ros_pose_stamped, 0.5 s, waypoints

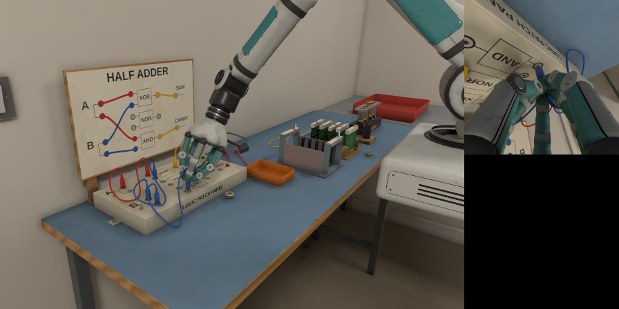R 594 251 84, 12 50 -86, 7 86 51, 2, tips 0 -2 142, 10 -1 146, 7 11 149, -6 11 150, -10 1 146. Base. Camera 28 830 440, 56 -75 -35, -80 -61 1
pose: {position: {x: 0.5939, y: 0.2512, z: 0.0837}, orientation: {x: 0.051, y: 0.962, z: 0.262, w: 0.049}}
gripper: {position: 0.0025}
thumb: {thumb_x: 0.0000, thumb_y: -0.0016, thumb_z: 0.1420}
index: {index_x: 0.0103, index_y: -0.0009, index_z: 0.1457}
middle: {middle_x: 0.0071, middle_y: 0.0110, middle_z: 0.1487}
ring: {ring_x: -0.0060, ring_y: 0.0115, ring_z: 0.1498}
little: {little_x: -0.0097, little_y: 0.0008, little_z: 0.1462}
base: {forward: 0.0000, left: 0.0000, turn_left: 0.000}

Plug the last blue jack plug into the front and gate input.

pose: {position: {x: 0.5931, y: 0.2509, z: 0.0651}, orientation: {x: 0.052, y: 0.963, z: 0.260, w: 0.046}}
gripper: {position: 0.0000}
thumb: {thumb_x: 0.0000, thumb_y: 0.0033, thumb_z: 0.1395}
index: {index_x: -0.0022, index_y: -0.0019, index_z: 0.1388}
middle: {middle_x: 0.0026, middle_y: 0.0025, middle_z: 0.1438}
ring: {ring_x: -0.0020, ring_y: 0.0013, ring_z: 0.1444}
little: {little_x: 0.0039, little_y: 0.0008, little_z: 0.1384}
base: {forward: 0.0000, left: 0.0001, turn_left: 0.000}
